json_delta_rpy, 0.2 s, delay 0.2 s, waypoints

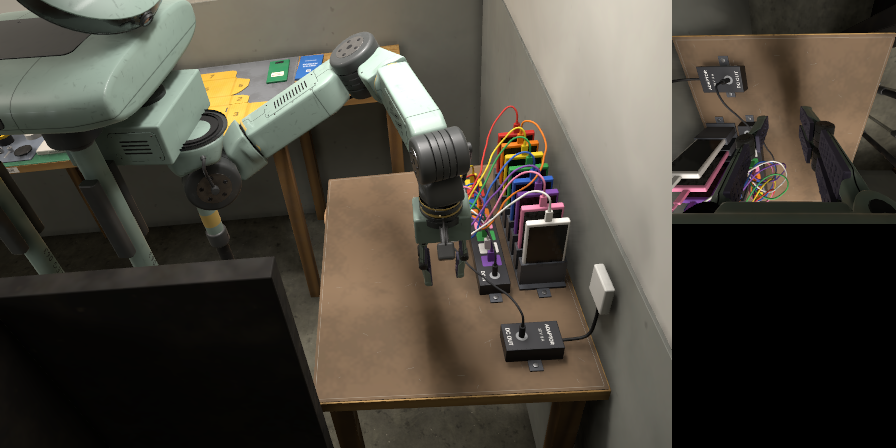R 684 -164 956, 0 8 -100, -99 -12 -1, 40. Base. Camera 720 -829 1665, -22 72 -66, 97 17 -15

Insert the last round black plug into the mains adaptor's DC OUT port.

{"arm": {"position": {"x": -42.7, "y": 17.9, "z": 12.6}, "rotation": {"roll": -4.4, "pitch": 0.0, "yaw": 0.3}}, "base": {"forward": 0.0, "left": -0.1, "turn_left": 0.0}}
